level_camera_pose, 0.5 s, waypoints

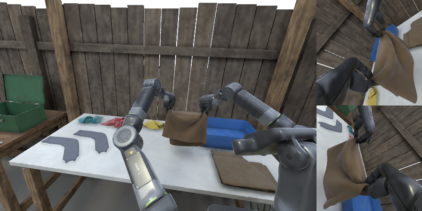R 283 327 798, 5 94 34, -67 -22 71, 1, tips 14 33 125, 22 48 125, 5 50 126, -13 48 122, -28 49 109. L 81 327 827, 5 94 34, -84 22 -49, 0, tips 16 -35 124, 22 -49 125, 8 -50 126, -13 -47 122, -28 -88 110. Base. Camera 641, 1 35 94, 100 -4 0
R571582450505594534433478571001t500500500i500500500m500500500r500500500l500500500 L520582457505594534416522451000t500500500i500500500m500500500r500500500l500500500 B500500500

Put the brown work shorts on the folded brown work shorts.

R620585448505591542436471571000t506537481i496479489m500487493r500500499 L570580455506591542419529449000t504465482i497521489m497512493l500499500
